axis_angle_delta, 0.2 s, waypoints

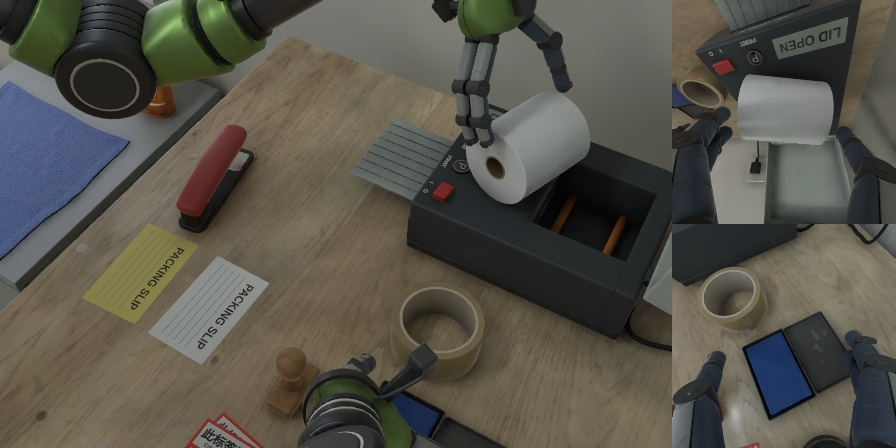R 579 -232 66, 56 26 -79, 40 -92 -2, 126, tips 0 -75 146, 12 74 147, -12 74 147. L 778 42 177, 21 -45 -87, 91 42 0, 116, tips 0 67 146, 12 -66 147, -12 -65 147. Camera 432 -534 748, 15 62 -77, 97 -24 0

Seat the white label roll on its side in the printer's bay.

right position: 0.0 0.0 0.0
left position: 0.0 0.0 -0.9; rotation: 0.19 0.74 -0.65 0.6; gripper: 9.7; thumb: 0.0 -1.1 0.0; index: 0.0 1.0 -0.1; middle: 0.0 1.1 0.0
